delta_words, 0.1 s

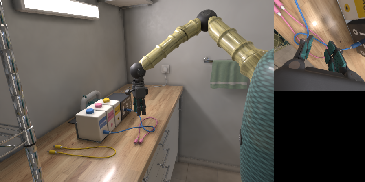R -4 407 966, 0 100 1, -31 -1 95, 46. Base. Camera 502, -1 29 96, 100 5 0

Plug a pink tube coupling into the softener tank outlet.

R right 7 near 52 ccw 19 B500500500
